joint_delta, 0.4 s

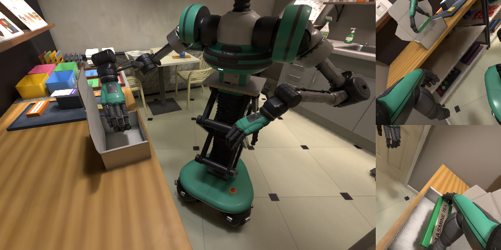R joints 33 46 -17 101 73 -81 -31, 504 -246 939, -1 -1 -100, 58 81 -2, 96, tips 15 -22 117, 22 119 117, 4 118 119, -12 119 114, -28 109 99. L joints -11 53 -6 139 57 -65 -15, 322 161 868, 1 1 -100, -57 82 0, 73, tips 15 -3 125, 21 -90 126, 4 -90 126, -13 -91 122, -27 -92 108. Torso joints 279. Base. Camera 855 246 1291, -71 -42 -57, -51 86 0

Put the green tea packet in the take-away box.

R453483486455478566445500t498502500i499489504m500494502r500500501l500500500 L498500501501500500500500t500500500i500500500m500500500r500500500l500500500
